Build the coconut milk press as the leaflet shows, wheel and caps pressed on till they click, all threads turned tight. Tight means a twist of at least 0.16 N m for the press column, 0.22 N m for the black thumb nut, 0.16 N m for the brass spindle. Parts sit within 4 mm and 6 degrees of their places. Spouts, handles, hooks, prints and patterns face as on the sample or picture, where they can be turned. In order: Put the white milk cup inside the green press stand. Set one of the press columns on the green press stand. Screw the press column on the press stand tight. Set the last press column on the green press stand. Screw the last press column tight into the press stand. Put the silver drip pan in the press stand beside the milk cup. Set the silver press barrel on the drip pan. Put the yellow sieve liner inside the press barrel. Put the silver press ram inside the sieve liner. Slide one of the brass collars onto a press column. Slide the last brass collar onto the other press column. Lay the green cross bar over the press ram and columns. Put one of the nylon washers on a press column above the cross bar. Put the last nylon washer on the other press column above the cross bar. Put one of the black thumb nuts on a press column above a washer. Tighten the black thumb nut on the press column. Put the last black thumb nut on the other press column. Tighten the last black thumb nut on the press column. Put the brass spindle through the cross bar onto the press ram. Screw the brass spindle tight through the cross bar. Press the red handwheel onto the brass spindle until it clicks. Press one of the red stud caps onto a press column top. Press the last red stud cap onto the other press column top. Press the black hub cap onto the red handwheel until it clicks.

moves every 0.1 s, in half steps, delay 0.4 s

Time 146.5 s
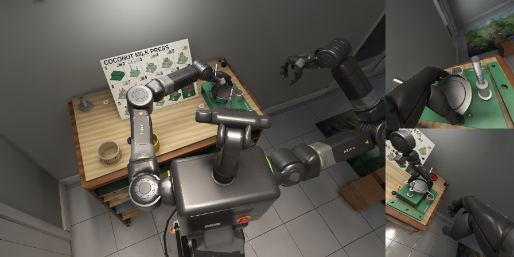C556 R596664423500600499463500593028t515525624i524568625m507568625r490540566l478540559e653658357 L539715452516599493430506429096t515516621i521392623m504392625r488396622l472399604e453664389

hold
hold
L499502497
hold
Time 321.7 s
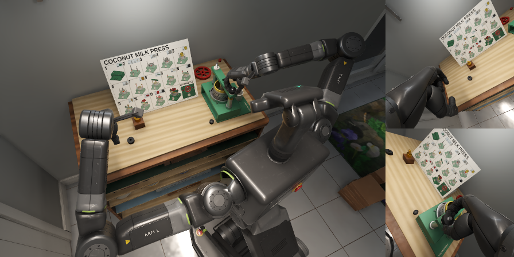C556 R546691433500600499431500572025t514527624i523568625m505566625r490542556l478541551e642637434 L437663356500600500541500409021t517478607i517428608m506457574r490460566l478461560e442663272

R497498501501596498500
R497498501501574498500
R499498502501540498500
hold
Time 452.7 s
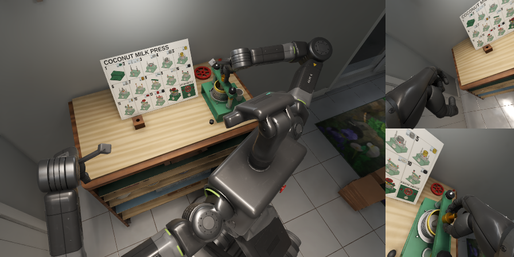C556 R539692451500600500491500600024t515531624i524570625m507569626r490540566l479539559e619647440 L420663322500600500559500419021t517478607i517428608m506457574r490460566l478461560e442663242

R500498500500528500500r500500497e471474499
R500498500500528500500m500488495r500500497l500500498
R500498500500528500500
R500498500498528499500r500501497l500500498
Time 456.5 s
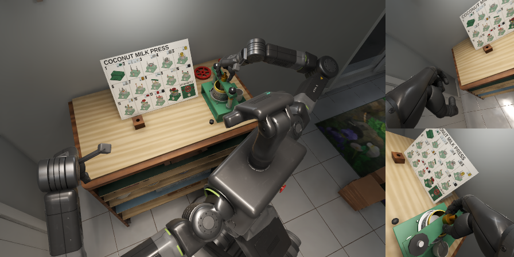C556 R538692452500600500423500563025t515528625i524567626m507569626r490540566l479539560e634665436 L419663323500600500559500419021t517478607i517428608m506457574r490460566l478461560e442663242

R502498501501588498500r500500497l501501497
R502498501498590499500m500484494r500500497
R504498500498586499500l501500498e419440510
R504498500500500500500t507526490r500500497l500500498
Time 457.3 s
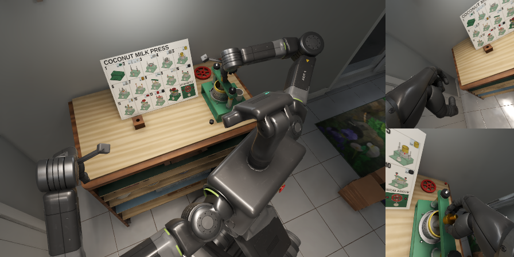C556 R537692452500600500518500598021t510531624i525564625m507569626r490540561l479540555e611643442 L419664323500600500559499419021t517478607i517428608m506457574r490460566l478461560e442663242

hold
R504498500t506529488i497484495m499484493r499501498
R507498500498504499500t506530487m499483493l500501499
R507500500498506499500r499501499
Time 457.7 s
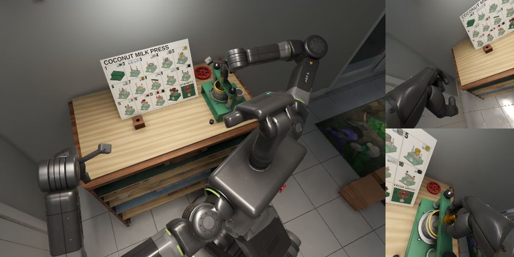C556 R538692452500600500502500600021t514531624i524566625m506568625r490541558l479540553e615646442 L419663322500600500559500419021t517478607i517428608m506457574r490460566l478461560e442663242

R507500500500506500500i496483494r500501499
R507498500500508500500
R507498500500512500500
R507498500499520497500
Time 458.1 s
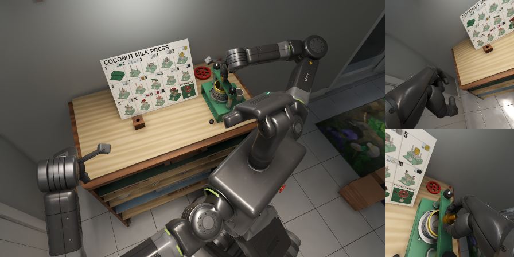C556 R538692452500600500503500600021t514531624i525566625m506568625r490542556l478541551e615646442 L419663322500600500559500419021t517478607i517428608m506457574r490460566l478461560e442663242

R509498501499526497500
R509498501498526499500
R505498499500496500500t510530487
R505498499
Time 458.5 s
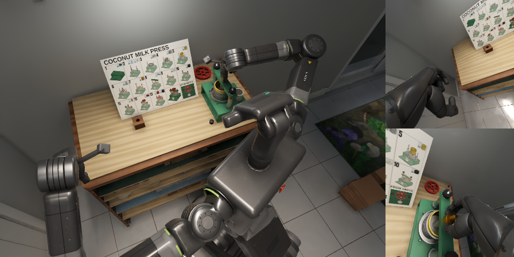C556 R538692452500600500511500599021t513531624i524566625m506568625r490543556l478542551e613644442 L419663323500600500559500419021t517478607i517428608m506457574r490460566l478461560e442663242

hold
hold
hold
Rt507523491i498487496m500487495
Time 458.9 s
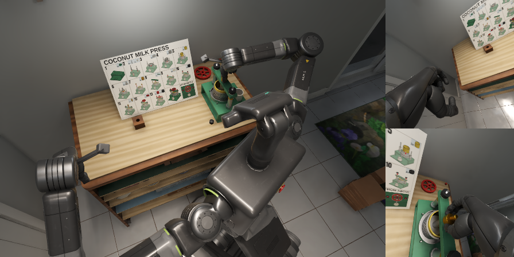C556 R537692452500600500514500599021t513531624i524565625m506568625r490543556l478542551e611644443 L419663323500600500559499419021t517478607i517428608m506457574r490460566l478461560e442663242

R505496499t502508498i499496499m500495499
Rt500499500i500501500m500501500
Rt500499500i499501500m500501500
Rt500498500i499502500m500502500
R503496499t500498500i499502500m500502500
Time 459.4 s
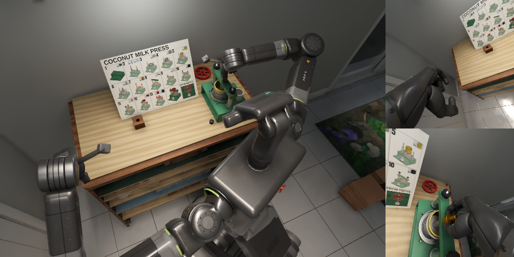C556 R538692452500600500513500599021t513531624i525565625m506568625r490543556l478542551e612644443 L419663323500600500559500419021t517478607i517428608m506457574r490460566l478461560e442663242

R502486501t500493500i499504500m500505500r500499502l500499501
R500472500t501491500i499507499m500506499r500497503
R500452500m500503499r500498506l501498505
R499440502i500502500m500500499r500499504l501499504
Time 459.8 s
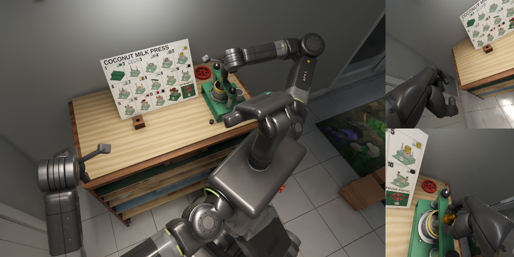C556 R538692451500600500514500599027t513528624i524570626m506571626r490543556l478542551e612644443 L419663323500600500559500419021t517478607i517428608m506457574r490460566l478461560e442663242

R495446504r500500503e496474491
R487458506t501499500r500501504l501499503
R467470515500496500500
R446478528500492500500l500499503
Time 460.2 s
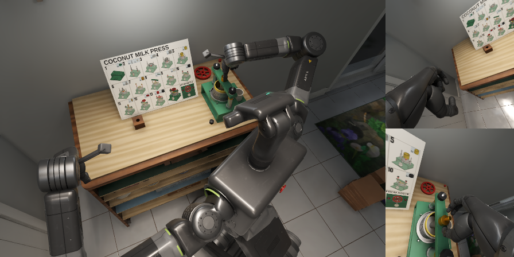C556 R538682452500600500514500599041t514520624i523576625m506576625r490540561l479540555e612641442 L420663322500600500559500419021t517478607i517428608m506457574r490460566l478461560e442663242

R422480540500484500500r500500502
R408480548500478500500e438478502
R405482550500474500500r500499501e434480500
R406484548502474501500e433488502
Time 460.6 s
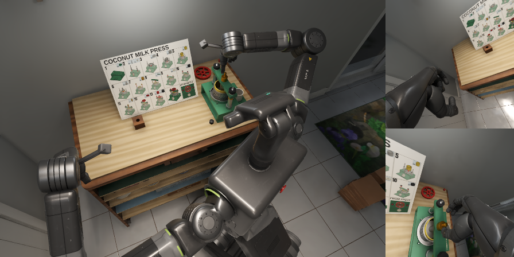C556 R531675455500600500511500599041t515519624i524575625m506575625r490541564l479539558e606636441 L420663322500600500559500419021t517478607i517428608m506457574r490460566l478461560e442663242

R407482547501474503500l500501501e431494503
R406482548501472503500e428494499
R406484548502472501500
R403484549502472501500
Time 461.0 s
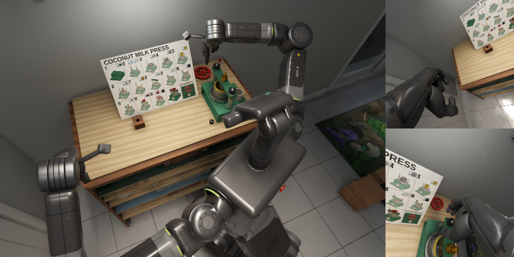C556 R514672464501600499496501600041t515519624i524575625m506575625r490540566l478539559e595633441 L419663322500600500559500419021t517478607i517428608m506457574r490460566l478461560e442663242

R406484548502474501500
R408486548501478503500
R419492542501484503500
R434496535
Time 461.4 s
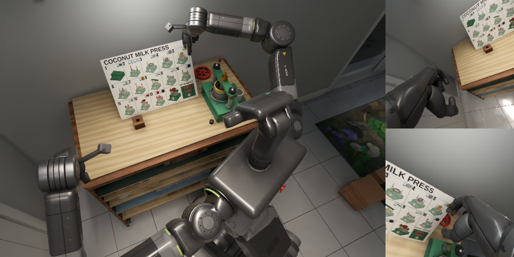C556 R493668474501600499476501597041t515519624i524575625m506575625r490540566l478539560e579632441 L419663323500600500559500419021t517478607i517428608m506457574r490460566l478461560e442663242

R461502523503496502500
R482506510
R497504505
hold
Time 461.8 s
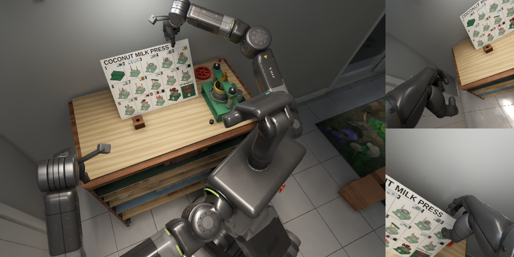C556 R472666485501600499462501593041t515519624i524575625m506575625r490540566l478539560e555636438 L419663323500600500559500419021t517478607i517428608m506457574r490460566l478461560e442663242

hold
hold
hold
R503506499e503496499
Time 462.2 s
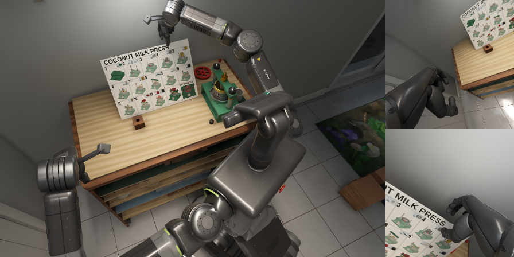C556 R469667486500600500461500592041t515519624i524575625m506575625r490540566l478539560e552637437 L419663323500600500559500419021t517478607i517428608m506457574r490460566l478461560e442663242

R502514497
R502524497
R503534499
R504530500
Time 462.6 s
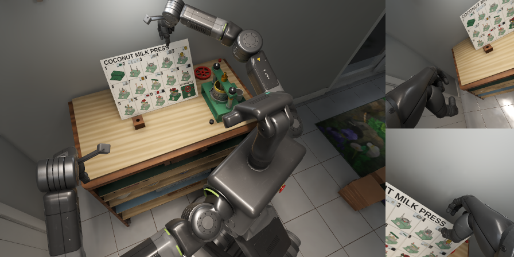C556 R469668486500600500461500592041t515519624i524575625m506575625r490540566l478539560e552637437 L419663323500600500559500419021t517478607i517428608m506457574r490460566l478461560e442663242

R504518500
R503508499
hold
hold
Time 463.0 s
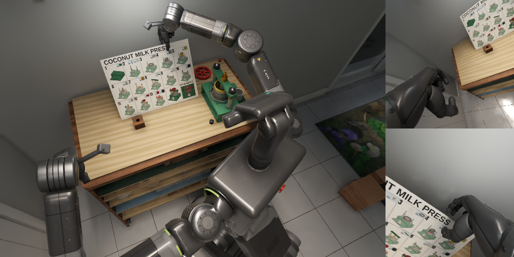C556 R469674486500600500461500592041t515519624i524575625m506575625r490540566l478539560e553638438 L419663322500600500559500419021t517478607i517428608m506457574r490460566l478461560e442663242

hold
hold
hold
R504498500
R506496501
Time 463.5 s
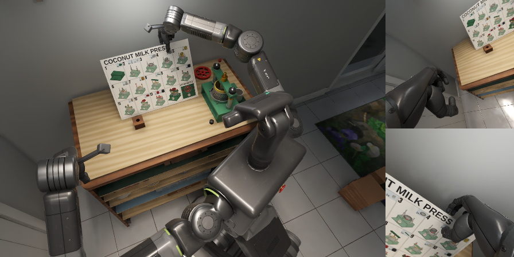C556 R469676486500600500461500592041t515519624i524575625m506575625r490540566l478539560e554640439 L419663323500600500559500419021t517478607i517428608m506457574r490460566l478461560e442663242

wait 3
R503500499t500504501i500495500m501496501
hold
Rt500505500i500495500m500496500
Rt500506500i500495500m500494500
Rt500506500i500495500m500494500
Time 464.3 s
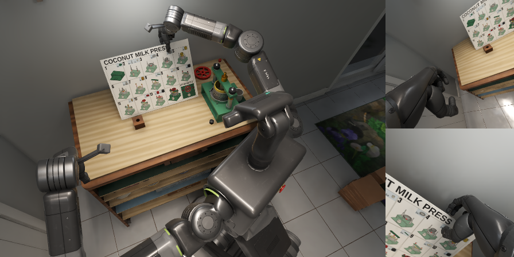C556 R469676486500600500461500592041t515519624i524575625m506575625r490540566l478539560e554640439 L419663323500600500559500419021t517478607i517428608m506457574r490460566l478461560e442663242

Rt500505500i500494500m500495500
Rt500505500i500494500m500494500
Rt500505500i500494500m500494500
Rt500505500i500494500m500495500
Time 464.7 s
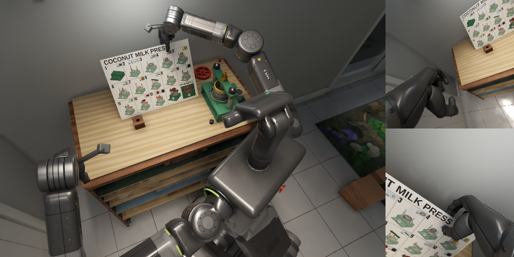C556 R469676486500600500461500592028t515525625i524568626m506568625r490540566l478539560e554640439 L419663323500600500559500419021t517478607i517428608m506457574r490460566l478461560e442663242

Rt500505500i500494500m500494500
Rt500505500i500494500m500494500
Rt500506500i500494500m500494500
Rt500506500i500494500m500494500
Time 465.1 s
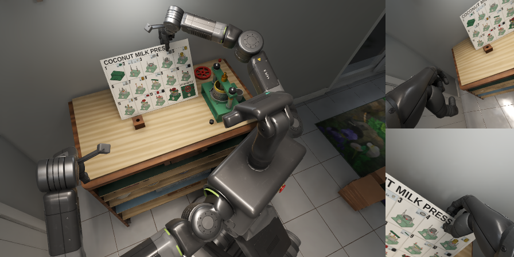C556 R469676486500600500461500592013t515532625i524560626m506560626r490540566l478539560e554640439 L419663323500600500559500419021t517478607i517428608m506457574r490460566l478461560e442663242

Rt500502499i500497499m500499499
Rt500507497i498495497m500498498r500500499l501500499
Rt501514495i497491496m499497498r500500497l501500497
Rt502518494i498491496m499494497
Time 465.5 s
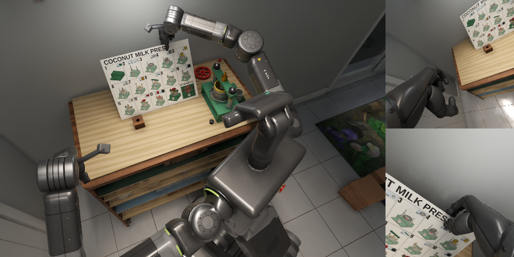C556 R469676486500600500461500592003t515537625i524555626m506555626r490540566l478539560e554640439 L419663323500600500559500419021t517478607i517428608m506457574r490460566l478461560e442663242

Ri499494497r500500497
Ri499493497m500493496r500500497l501500498
Ri498493497l501500498
R504496498t502514495r500500497l500500498
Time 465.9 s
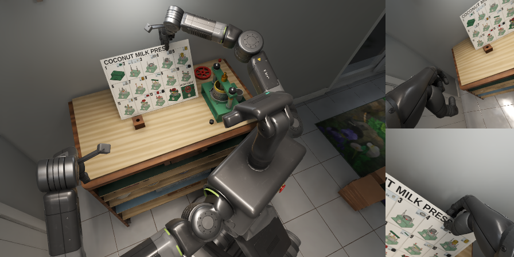C556 R469676486500600500461500592000t515538624i524553626m506553625r490540563l479539557e554640439 L419663323500600500559500419021t517478607i517428608m506457574r490460566l478461560e442663242

R504494498r500500497l500500498
R499494495
R495496490r500501497l500501498
R493496484
R492498481
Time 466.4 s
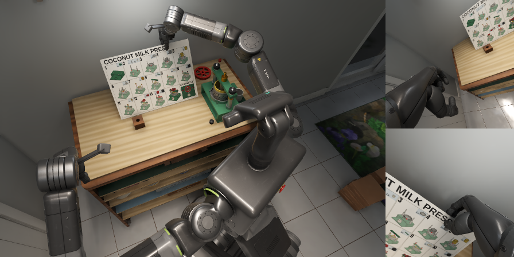C556 R469676486500600500461500592000t515538624i524553625m507553625r490540560l479540555e554639439 L419663323500600500559500419021t517478607i517428608m506457574r490460566l478461560e442663242

R491498480r499501499l500501498
R491498480
R491498483
R493498484r500502499
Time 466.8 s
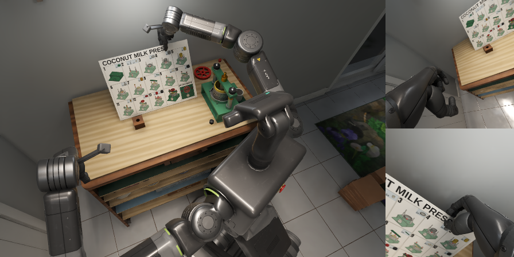C556 R468675483500600500461500592000t515538624i524553625m507553625r490541557l479541553e553639438 L419663323500600500559500419021t517478607i517428608m506457574r490460566l478461560e442663242

R493498484e493492491
R495496485
R499496490
R502496497
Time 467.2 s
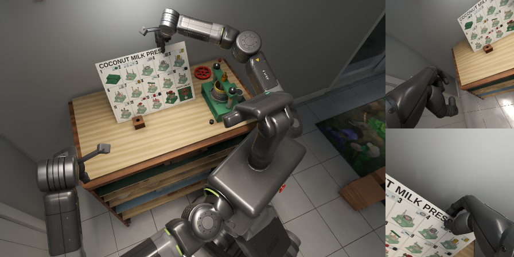C556 R465675479500600500461500592000t515538624i524553625m507553625r490542556l478541551e551639437 L419663323500600500559500419021t517478607i517428608m506457574r490460566l478461560e442663242

hold
hold
Rt501507498i499497499m499496498
R504496500t499500500i500499500m500499500
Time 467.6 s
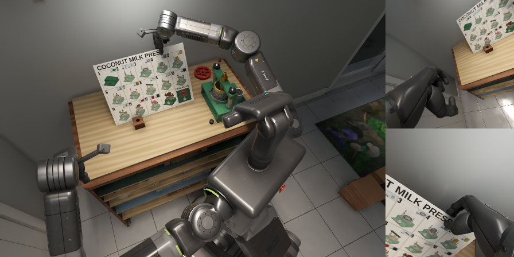C556 R463675477500600500461500592000t515538624i524553625m507553625r490543556l478541551e550638436 L419663323500600500559500419021t517478607i517428608m506457574r490460566l478461560e442663242

Rt500499500i500501500m500501500
Rt500498500i500502500m500502500
Rt500498500i500502500m500502500
R503494499t500497500i500503500m500503500
R503484499t500492500i500510500m500509500r500499504l500500502
R503470499t500489500i501516499m500515499l500499503
R504452500i500516498m499515499r500498507l501498506
R503438499i499509499m499509499
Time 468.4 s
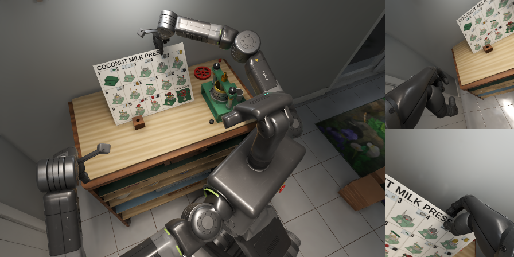C556 R463675477500600500461500592005t515536625i524556626m507556625r490543556l478541551e550638436 L419663323500600500559500419021t517478607i517428608m506457574r490460566l478461560e442663242

R503446499i499500501m500501501r500500503l500500503
R503462499i500496501m500497501r500500502l500500502
R503482502r500500502l500500502
R503494502i500498500m500498500
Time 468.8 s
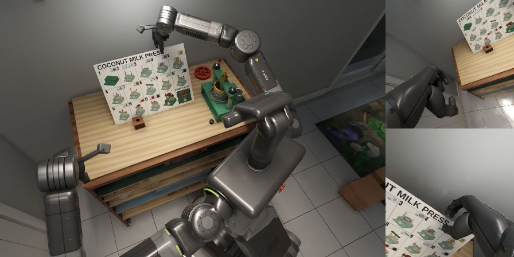C556 R463669477500600500461500592029t515526625i525570625m507570625r490541560l478540554e549636435 L419663323500600500559500419021t517478607i517428608m506457574r490460566l478461560e442663242

Rr500500502
Rr500499501l501500501
B500500501
B496495508
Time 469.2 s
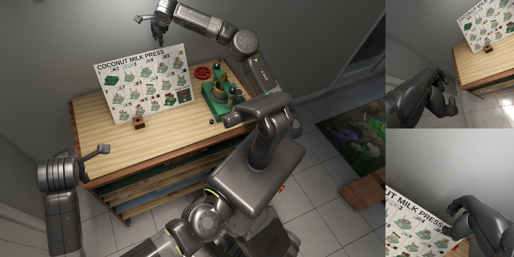C556 R463661477500600500461500592031t515524625i524570625m506570625r490541565l478539558e546634432 L419663322500600500559500419021t517478607i517428608m506457574r490460566l478461560e442663243

B489486521
B482476536
R520492502499500502500 B476467548
B470458559
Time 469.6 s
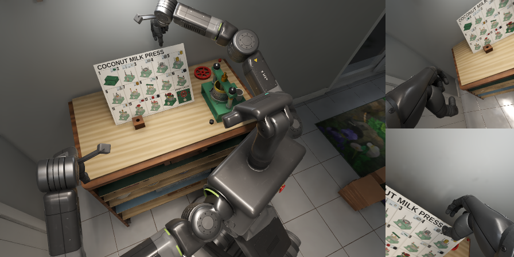C556 R462661476500600500460500592031t515524625i524569625m506570625r490540566l479539559e546634432 L419664322501600500560499420021t517478607i517428608m506457574r490460566l478461560e443663242

B466453566
R502502501 B464450571
B464449573
B465450572
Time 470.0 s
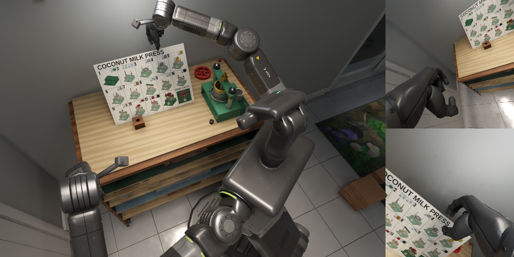C556 R460661468500600500450500587031t515524625i524569625m506570625r490540566l479539559e549633434 L435663309500600500569499427021t517478607i517428608m506457574r490460566l478461560e462663234

B468455566
B472460559
B477467548
B482476535
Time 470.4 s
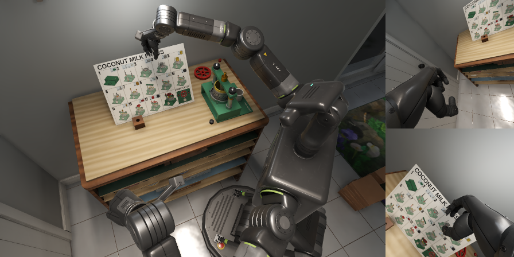C556 R458661452500600500433500574031t515524625i524569625m506570625r490540566l479539559e551634437 L467663292500600500583500444021t517478607i517428608m506457574r490460566l478461560e509663224

B489485521
hold
hold
hold
